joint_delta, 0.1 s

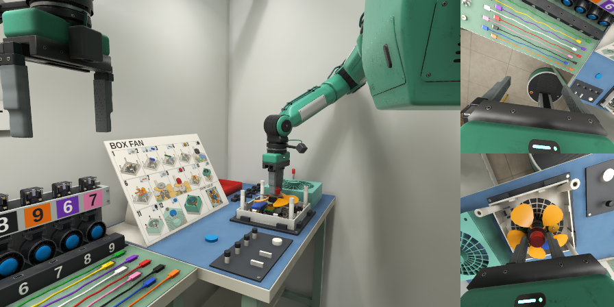R joints 31 81 -70 123 59 -63 -114, 351 -408 99, 0 0 -100, 30 95 0, 41. L joints 67 48 -64 113 79 -103 61, 529 228 322, 0 0 -100, 0 -100 0, 110. Torso joints 791. Base. Camera 228 511 336, 29 -95 -13, -96 -30 1

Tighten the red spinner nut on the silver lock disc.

R500499500499500500500500 B500500500
